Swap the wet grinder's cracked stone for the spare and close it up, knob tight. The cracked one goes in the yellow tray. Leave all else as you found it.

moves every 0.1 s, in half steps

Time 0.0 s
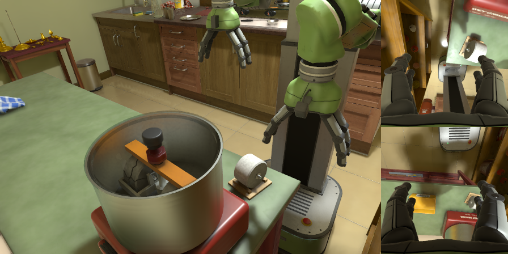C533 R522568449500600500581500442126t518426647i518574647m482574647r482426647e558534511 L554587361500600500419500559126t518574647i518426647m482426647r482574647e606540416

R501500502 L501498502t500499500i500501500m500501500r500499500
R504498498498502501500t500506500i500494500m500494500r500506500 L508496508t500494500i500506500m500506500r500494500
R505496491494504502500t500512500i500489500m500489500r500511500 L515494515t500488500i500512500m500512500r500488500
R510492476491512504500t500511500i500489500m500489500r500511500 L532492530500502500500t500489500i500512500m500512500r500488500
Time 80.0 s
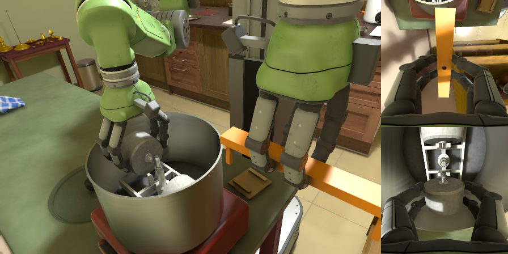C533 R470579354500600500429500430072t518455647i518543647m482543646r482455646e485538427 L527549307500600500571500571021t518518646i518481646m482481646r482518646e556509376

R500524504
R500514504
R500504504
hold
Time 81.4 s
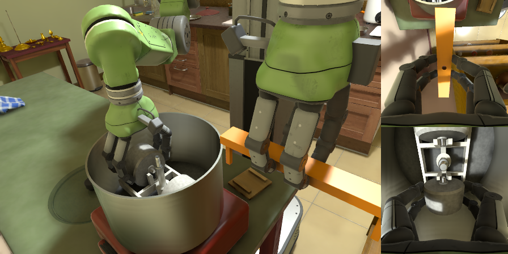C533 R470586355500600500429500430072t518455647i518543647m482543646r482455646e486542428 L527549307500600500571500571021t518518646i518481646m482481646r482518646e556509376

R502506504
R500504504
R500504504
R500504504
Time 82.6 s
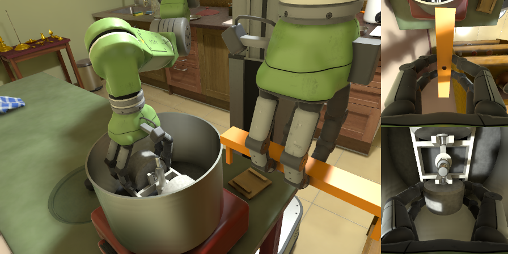C533 R470591355500600500429500430073t518454647i518543647m482543646r482454646e486543429 L527549307500600500571500571021t518518646i518481646m482481646r482518646e556509376

Rt500499500i500501500m500501500r500499500
Rt500498500i500501500m500501500r500499500
Rt500498500i500501500m500501500r500498500
Rt500495500i500506500m500506500r500495500
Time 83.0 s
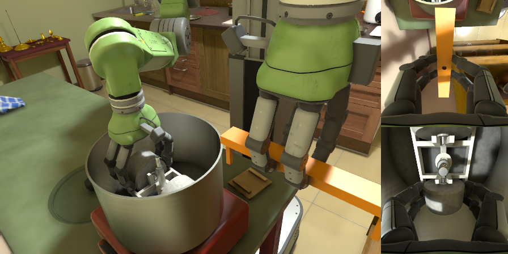C533 R470590355500600500429500430079t518451647i518546647m482546646r482452647e486543429 L527549307500600500571500571021t518518646i518481646m482481646r482518646e556509376

R500496504i500508500m500508500r500495500
R502486504t500498500i500505500m500505500r500497500
R501470502
R499442503
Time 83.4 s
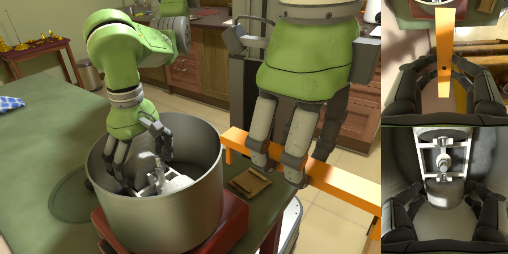C533 R470586355500600500429500430088t518448647i518552647m482552647r482448647e486542429 L527549307500600500571500571021t518518646i518481646m482481646r482518646e555509376

R500418504
R500404504
R498400505t500505500i500498500m500497500r500502500
R480408515t500511500i500492500m500492500r500508500
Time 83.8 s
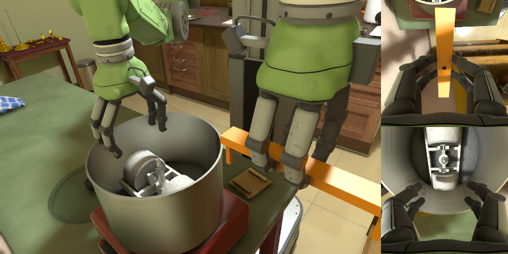C533 R470566355500600500429500430085t518451647i518551647m482551647r482449647e485533426 L527549307500600500571500571021t518518646i518481646m482481646r482518646e555509376

R460424528t500513500i500488500m500488500r500512500 L498498505
R437458542t500508500i500488500m500488500r500512500 L488496514
R420490551t500504500i500488500m500488500r500512500 L475496523
R416522553t500502500i500488500m500488500r500512500 L455496538
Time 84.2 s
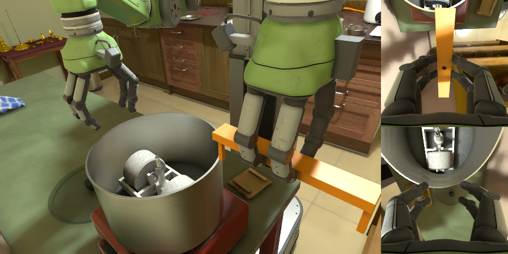C533 R455559364500600500429500430060t518461647i518537647m482537647r482463647e480524431 L523549310500600500571500571021t518518646i518481646m482481646r482518646e555509377

R421542549500498500500t500507500i500488500m500488500r500512500 L437498552
R434562543t500512500i500494500m500494500r500506500 L426496561
R444574537t500512500i500495500m500495500r500505500 L422496567
R451580534t500503499i500493499m500493499r500507499 L422496567
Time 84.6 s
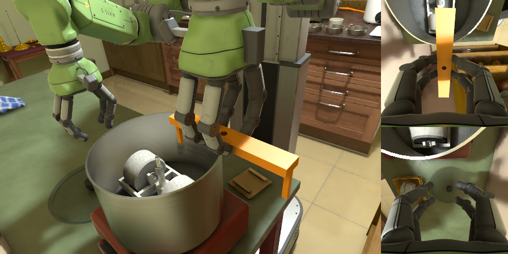C533 R441574372500600500429500429039t518473647i518528647m482528647r482472647e474534437 L507549323500600500571500571021t518518646i518481646m482481646r482518646e549511383

R454584530t500512496i500476493m500476493r500524493 L420498568
R456586529500498500500t500503499i500497499m500497499r500503499 L420496568
R456586529t500512498i500489497m500489497r500511497e491524510 L421498566e465496519
R456586529t500496502i500511503m500511503r500489503 L423502565
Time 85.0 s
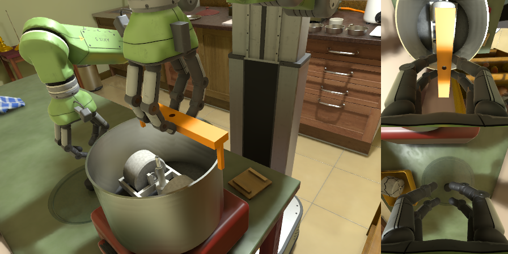C533 R431593378501600501430501429018t518482645i518515644m482515644r482485644e471543441 L489549337501600500571500571021t518518646i518481646m482481646r482518646e542511389

R459586530t500495502 L432512559e468502518
R460582528499498503500e493522509 L454536541e480516515
R463572524m500504501e493502505 L477558523e492532508
R475550517e494494507 L493568509e500544504
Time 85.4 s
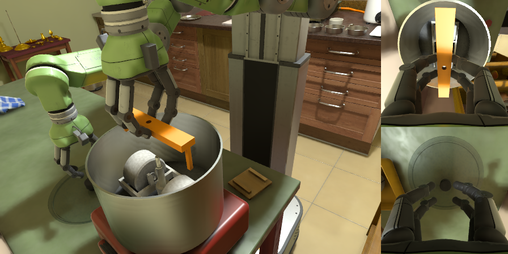C533 R422610383501600501431501428034t518475647i518525646m482525646r482475646e468547445 L480558345501600500571499571021t518518646i518481646m482481646r482518646e537514392

R488532512498500501500e496496502 L503572503e503548503
R496514506e496488500 L504554500
R499502503 L504534500
L503516501
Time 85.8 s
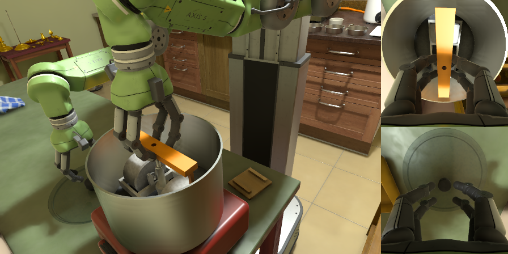C533 R420613384500600500431501428034t518475647i518525646m482525646r482475646e467545445 L480568345500600500571500571021t518518646i518481646m482481646r482518646e538522393

hold
hold
L503498501
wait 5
R504498500 L504498500
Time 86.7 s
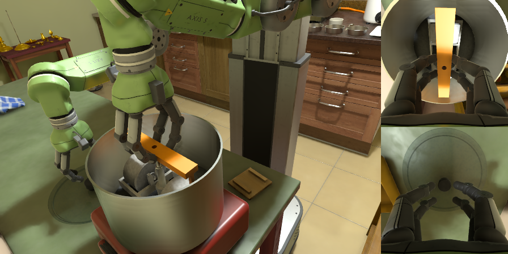C533 R420613384500600500431500428034t518475647i518525646m482525646r482475646e467546445 L480569344500600500571500571021t518518646i518481646m482481646r482518646e538523393

hold
hold
hold
L503500501500502500500
L503502501500504500500
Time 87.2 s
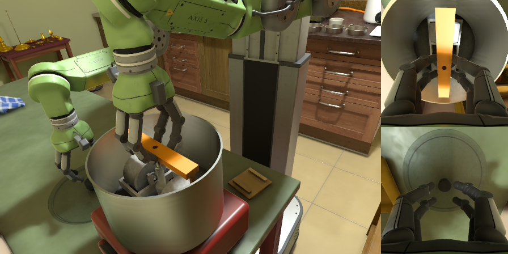C533 R421613384500600500431500428034t518475647i518525646m482525646r482475646e468546445 L480569344500600500571500570021t518518646i518481646m482481646r482518646e539523393

L503504501
L503506501
L503508503
L503508503
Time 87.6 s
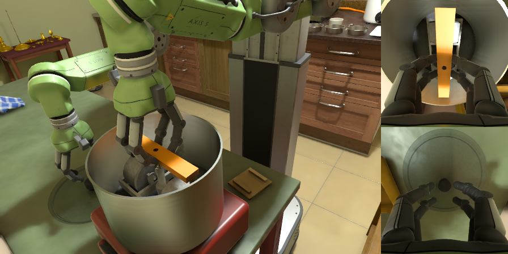C533 R421613384500600500431500428034t518475647i518525646m482525646r482475646e468546445 L481571344500600500572500569021t518518646i518481646m482481646r482518646e539524393

L503508501
L501508502
L501510502
L503508501
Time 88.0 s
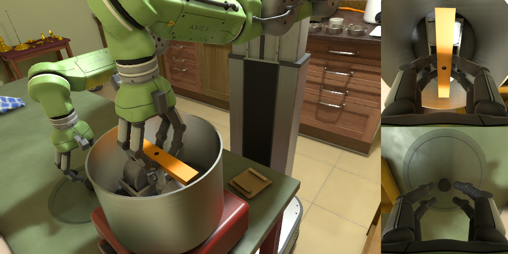C533 R421613384500600500431500428034t518475647i518525646m482525646r482475646e468546445 L480573344500600500572500569021t518518646i518481646m482481646r482518646e539525393

L503508501
L503508501
L503508501
L503508501
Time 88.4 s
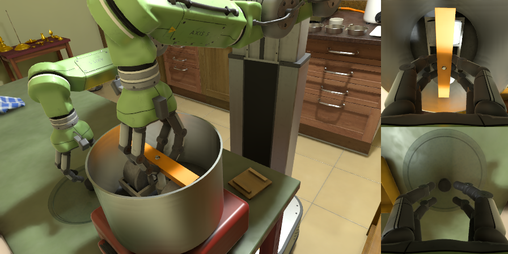C533 R421613384500600500431500428034t518475647i518525646m482525646r482475646e468546445 L481576344500600500572500569021t518518646i518481646m482481646r482518646e539526393

L502510504
L501508502
L503506501
hold
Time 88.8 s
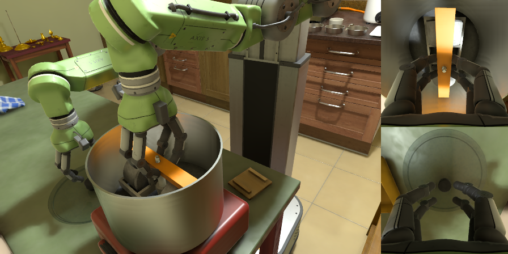C533 R421613384500600500431500428034t518475647i518525646m482525646r482475646e468546445 L480578344500600500572500569021t518518646i518481646m482481646r482518646e539527393

hold
L503498501t500481491i500530485m500530485r500471487
Lt500493498i500511497m500511497r500490497
Lt500501500i500499500m500499500r500501500
Lt500501500m500499500
Lt500501500i500498500m500499500r500501500
Lt500501500i500498500m500499500r500501500
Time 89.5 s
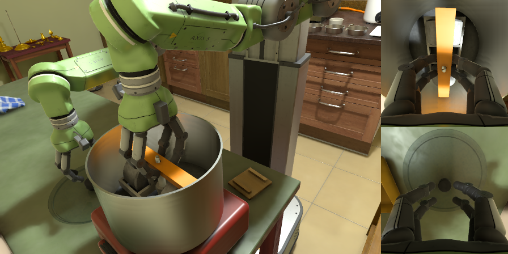C533 R421613384500600500431500428034t518475647i518525646m482525646r482475646e468546445 L481577344500600500572500569027t518521646i518478646m482478646r482521647e539527393

Lt500504500i500496500m500496500r500503500
L502496504i500497500r500504500
L502484504t500502500
L503468501t500501500r500503500
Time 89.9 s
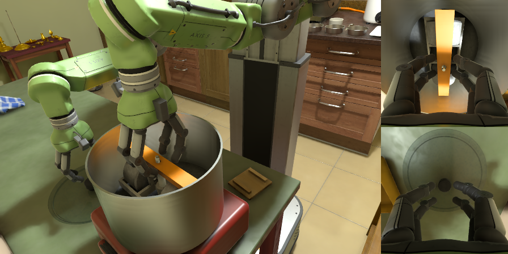C533 R421613384500600500431500428034t518475647i518525646m482525646r482475646e468546445 L481575344500600500572500569034t518524646i518475646m482475647r482525647e539527393

L503442501500502500500t500501500
L505422507500504500500r500499500
L513422531500504500500t500497500i500506499m500506499r500493499
L525438559500504500500t500499500i500501500m500501500r500498500
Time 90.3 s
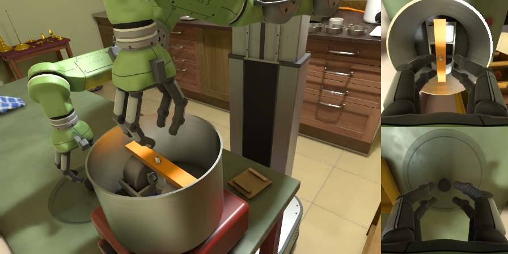C533 R421614384500600500431500428034t518475647i518525646m482525646r482475646e468546445 L482560348500600500574500567031t518523646i518477646m482477646r482522646e540519394

L535466583499504503500t500496499i500507498m500507498r500493498
L540488596498504505500t500501500i500498500m500499500r500502500e552532561
Re497498497 L543502601496504506500i500498501e556552561
Re497488497 L542508600496504506500t500502501e557554558
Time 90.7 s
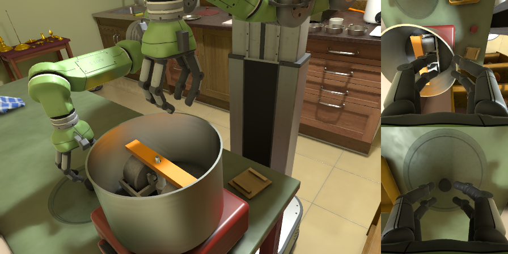C533 R421613384500600500431500428034t518475647i518525646m482525646r482475646e468546445 L489558366495600497575505565030t518523646i518477646m482478646r482522646e551525407

Re497486497 L540520594500504504500m500498501e557544552
L537542588504504498500
L530562576505504491500
L525578563508504488500
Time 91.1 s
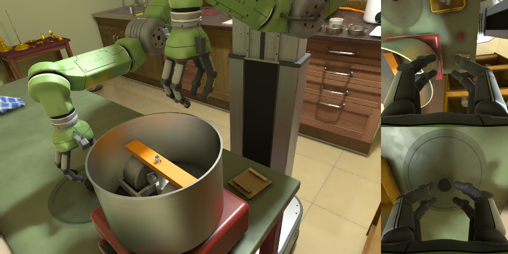C533 R421613384500600500431500428034t518475647i518525646m482525646r482475646e467545445 L497568386496600497578504563032t518524647i518476647m482476647r482523646e562534417

L520590548507504491500
L516596539504504494500
L515600535501504497500
Re499498498 L516598532500504500500e532558515
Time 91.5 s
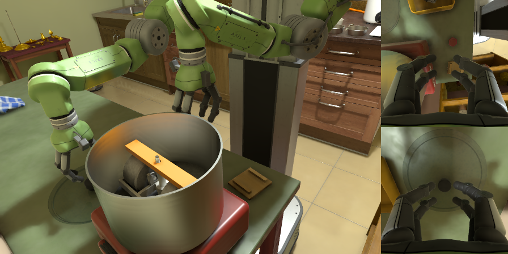C533 R421613384500600500431500428034t518475647i518525646m482525646r482475646e467545445 L500589394500600500580500560032t518524647i518476647m482476647r482523646e568548421

L515598531501504502500
L515598531501504502500
L512592529500504500500
L512584528500504500500
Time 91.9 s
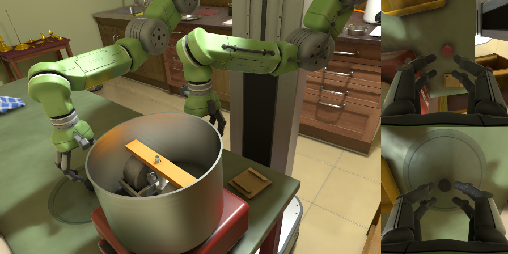C533 R421613384500600500431500428034t518475647i518525646m482525646r482475646e468545445 L503609401501600500582500558032t518524647i518476647m482476647r482523646e574558423

L509560520
L507536512
L505516507
hold
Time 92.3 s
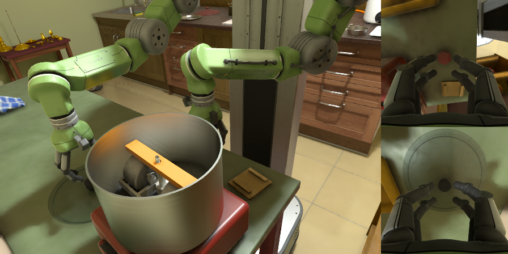C533 R421613384500600500431500428034t518475647i518525646m482525646r482475646e467545445 L504617403500600500582500557032t518524647i518476647m482476647r482523646e577561424

hold
hold
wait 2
L501512502
L501526502
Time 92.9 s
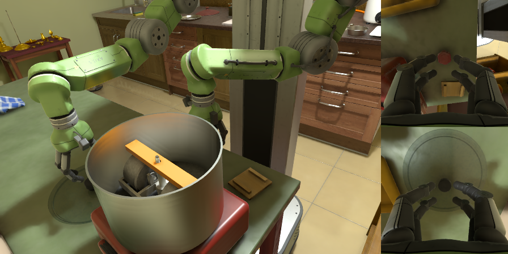C533 R421613384500600500431500428034t518475647i518525646m482525646r482475646e467545445 L504617403500600500582500557032t518524647i518476647m482476647r482523646e578561424

L502536504
L503540501t500497500i500503500m500503500r500498500
L503538501t500492500i500509500m500509500r500492500
L503528501t500493500i500506500m500506500r500494500
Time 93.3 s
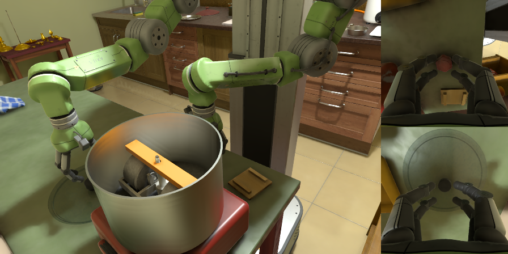C533 R421613384500600500431500428034t518475647i518525646m482525646r482475646e467545445 L504625403500600500582500557029t518522647i518477647m482477647r482523646e578562424

L501514502t500496499i500507498m500507498r500493499
Lt500492497i500513495m500513495r500488496
Lr500488495
Lt500492497r500490496
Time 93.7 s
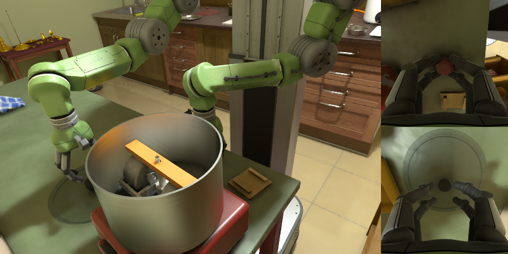C533 R421613384500600500431500428034t518475647i518525646m482525646r482475646e467545445 L504628403500600500582500557015t519516646i518485645m482485645r482516646e578563424

Li500508497m500508497
hold
Lt500494498m500509497
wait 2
L503486501501498502500
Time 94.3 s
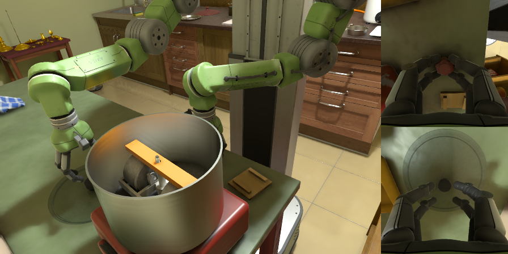C533 R421613384500600500431500428034t518475647i518525646m482525646r482475646e467545445 L504628403500600500582500557014t519515646i518486645m482485645r482515645e578563424

L503466501501492502500
L499440498500484500500e495486498
Re499504498 L500416494499478498500e488478497
L495402483499476498500i500509497r500489496
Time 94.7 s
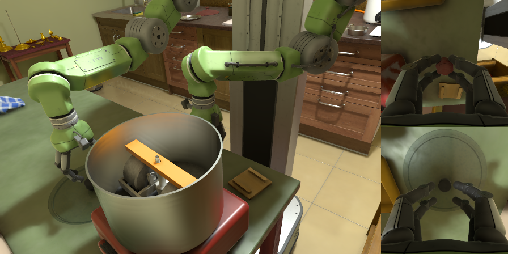C533 R421613384500600500431500428034t518475647i518525646m482525646r482475646e467545445 L503616402499600500575500566014t519515646i518486645m482485645r482515645e578560424

L490400476500474500500t499492497i500511496m500511496r500487495
L487398469500472500500t499491496i500513495m500513495r500486494
L486400462499472498500i500514495m500514495r500485494
L486400461499472498500t500491496
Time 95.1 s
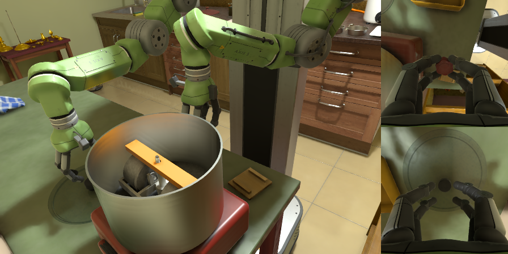C533 R421613384500600500431500428034t518475647i518525646m482525646r482475646e467545445 L501594395499600500561501579013t519514645i518486645m482486645r482514645e570554422

L484400461500472500500
Re499502498 L486400462498472505500m500514494e471428484
L488402462495472509500
L483404455494472511500
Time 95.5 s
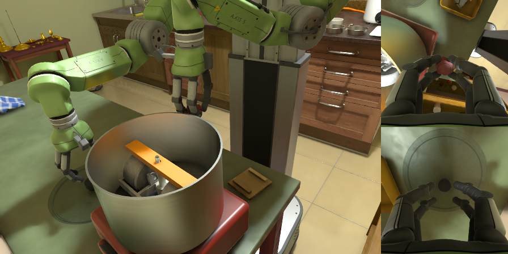C533 R421613384500600500431500428034t518475647i518525646m482525646r482475646e468546445 L497573387496600498542503591012t519514645i518486646m482486645r482514645e564540418

L479414446495470513500
L475428430496470510500
L468446418499470507500
L463468407502470499500
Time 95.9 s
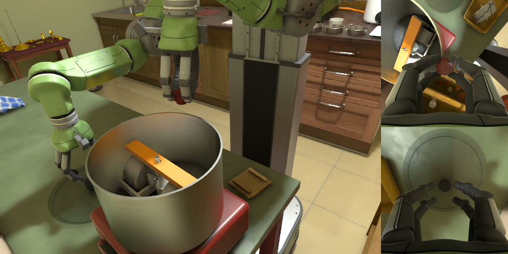C533 R421613384500600500431500428034t518475647i518525646m482525646r482475646e468546445 L491557372490599494520508598012t519514645i518486646m482486645r482514645e556531411

L462486403504470494500
L462498403507472491500
L464510409507474491500
L472530429504480494500
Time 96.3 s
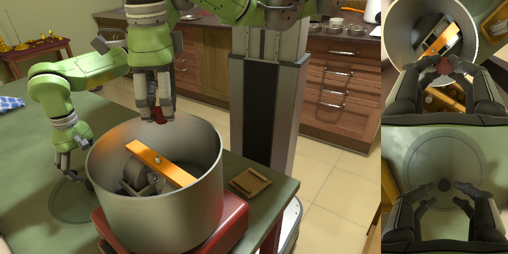C533 R421613384500600500431500428034t518475647i518525646m482525646r482475646e468546445 L484556353497600498502502600012t519514645i518486646m482486645r482514645e541524396

L483548455503488497500
L493548479
L498536496
L501520502t499493498i501511496m501511496r501488496
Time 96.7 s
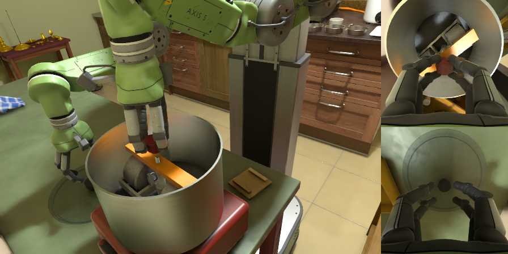C533 R421613384500600500431500428034t518475647i518525646m482525646r482475646e468546445 L480566344500600501494499600012t519514645i518486646m482486645r482514645e536530391

L503506501498500501500t499495498i501508497m501508497r501491497
Li501508497m501508497r501491496
Li501508497m501508497r501490496
Li501508497m501508497r501490496
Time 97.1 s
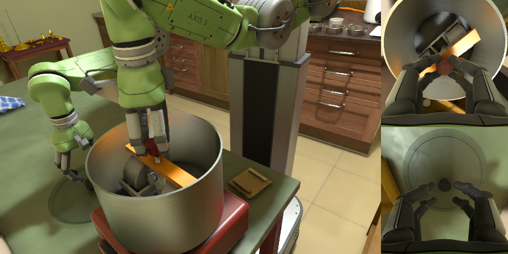C533 R421613384500600500431500428034t518475647i518525646m482525646r482475646e468546445 L481567344500600500494500600013t518515646i518486646m482486645r482515645e536531391

hold
L502498504
hold
hold
hold
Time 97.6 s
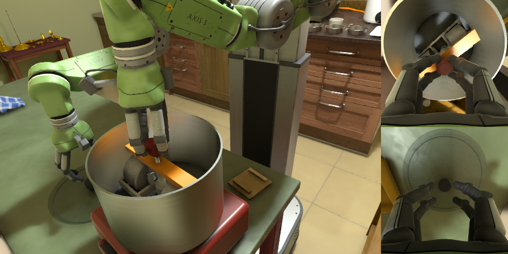C533 R421613384500600500431500428034t518475647i518525646m482525646r482475646e468546445 L480567344500600500494500600013t518515645i518486646m482485646r482515645e536531391

L503500501
L503504501
L503506501
L503508501
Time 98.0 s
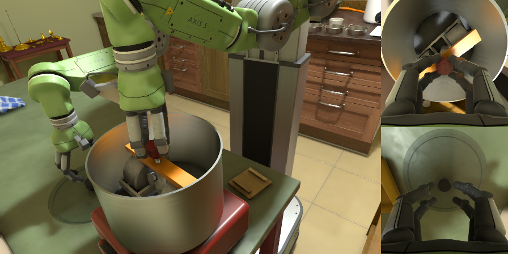C533 R421613384500600500431500428034t518475647i518525646m482525646r482475646e468546445 L480569344500600500494500600013t518515645i518486646m482485646r482515645e536532391

L503508501
L503510501
L503508501
L503508503
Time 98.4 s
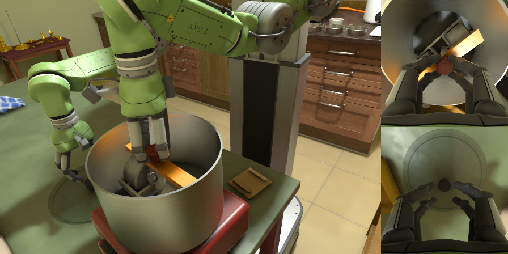C533 R421613384500600500431500428034t518475647i518525646m482525646r482475646e468546445 L480571344500600500494500600013t518515645i518486646m482486645r482515645e537533391

L503498501i501509497m501509497r501490496
Lt500493497i501510496m501510496r501489495
Li501510496m501510496
Li501510496m501510496
Li501510496m501510496
hold
L503496503500502500500t499495498i501508497m501508497r501491497
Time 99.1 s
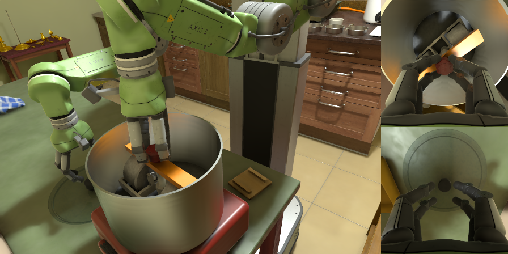C533 R421613384500600500431500428034t518475647i518525646m482525646r482475646e468546445 L480571344500600500494500600013t519514645i518486645m482486645r482514645e537533391

L503498503500532500500
L503498501500572500500t499494498i501510497m501510497r501489496
L503498503500596500500t500495498i501508497m501508497r501490496
L503498503500604500500t500493498i501510497m501510497r501489496
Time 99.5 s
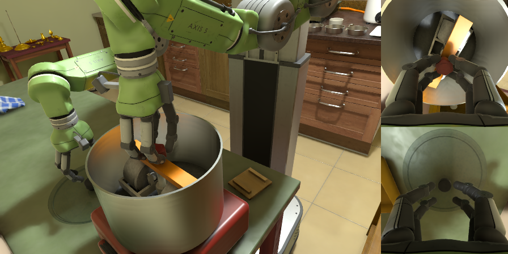C533 R421613384500600500431500428034t518475647i518525646m482525646r482475646e468546445 L480571344500600500547500588013t519515645i518485646m482486646r482514645e537532392

L503498501500604500500t500492497i501512495m501512495r501487495
L503498501500606500500t499491496i501514494m501514494r501486494
L503498503500606500500i501514494m501514494r501485494
Re497500497 L503498503500604500500i501514494m501514494e503474501
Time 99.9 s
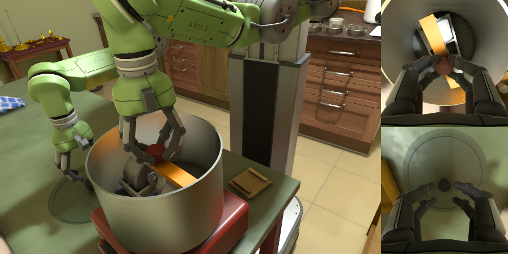C533 R421613384500600500431500428034t518475647i518525646m482525646r482475646e468546445 L480571344500600500596500529012t519514645i518486645m482486645r482514645e538528392

L503498501500604500500m501514495r501486494
L503498501500604500500i501514495m501514495r501486494
L503498503500604500500
L503498501500604500500
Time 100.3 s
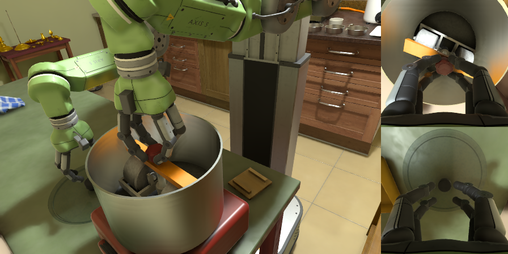C533 R421613384500600500431500428034t518475647i518525646m482525646r482475646e468546445 L480571344500600500588500453012t519514645i518486646m482486646r482514645e539524393

L503498501500604500500
L503498503500604500500
Re497500497 L503498503500604500500e500474500
L503498501500604500500
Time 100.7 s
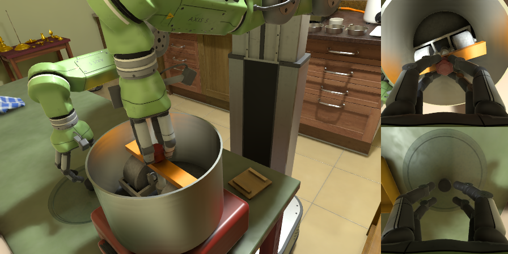C533 R421613384500600500431500428034t518475647i518525646m482525646r482475646e468546445 L480571344500600501529500404012t519514645i518486646m482486646r482514645e539519393

L503498501500604500500
L503498503500604500500e497494499
L503498503498604501500
L503498501498604501500e499498498
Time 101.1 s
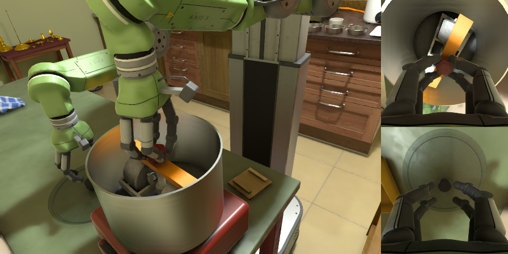C533 R421614384500600500431500428034t518475647i518525646m482525646r482475646e468547445 L480571344500600500462500407012t519514645i518486646m482486646r482514645e539517394

Re497490497 L503498501500606500500e497502497
L503498501500606500500
L503498501500604500500e499498498
L503498501500604500500
